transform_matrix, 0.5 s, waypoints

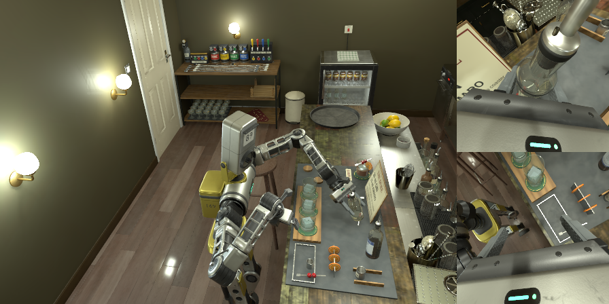R 276 -232 222, 18 46 -87, 94 -35 0, 110. L 589 5 117, 68 -43 -60, -70 -61 -36, 55. Base. Camera 361 -1300 1249, -22 82 -54, 98 20 -8
right matrix: 0.306 0.936 0.176 0.276 0.813 -0.353 0.463 -0.232 0.496 0.002 -0.869 0.222; gripper: 0.110
left matrix: 0.215 -0.705 0.676 0.589 -0.665 -0.612 -0.427 0.005 0.715 -0.358 -0.600 0.117; gripper: 0.055
base: 0.000 0.000 0.000

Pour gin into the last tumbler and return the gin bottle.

right matrix: 0.306 0.936 0.177 0.276 0.812 -0.353 0.464 -0.232 0.496 0.002 -0.868 0.223
left matrix: 0.462 -0.569 0.680 0.642 -0.404 -0.818 -0.410 -0.054 0.790 -0.085 -0.608 0.119; gripper: 0.045
